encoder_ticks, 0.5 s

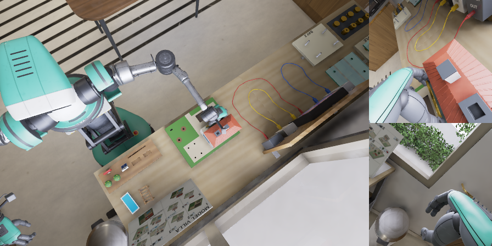R joints 60 115 -39 127 92 -49 26, 436 -401 273, 19 -1 -98, 98 0 19, 32, tips 15 23 124, 23 70 125, 7 71 125, -10 40 66, -22 39 59. L joints 105 77 -100 79 -116 89 -87, 484 592 119, 0 -15 -99, 1 -99 15, 79, tips 15 1 124, 24 -93 125, 6 -93 125, -10 -40 66, -22 -39 60. Torso joints 233. Base. Camera 639 253 1261, -21 15 -97, 58 82 1
2727,3360,1609,3489,3094,1493,2345,32,15,23,124,23,70,125,7,71,125,-10,40,66,-22,39,59,3248,2928,912,2952,724,3066,1057,79,15,1,124,24,-93,125,6,-93,125,-10,-40,66,-22,-39,60,233,0,0,2048

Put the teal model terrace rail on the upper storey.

2727,3360,1609,3489,3094,1494,2345,32,15,23,124,23,70,125,7,70,125,-10,40,66,-22,39,59,3252,2929,916,2953,718,3074,1052,87,15,6,124,24,-97,125,7,-97,125,-10,-40,66,-22,-39,60,233,0,0,2048
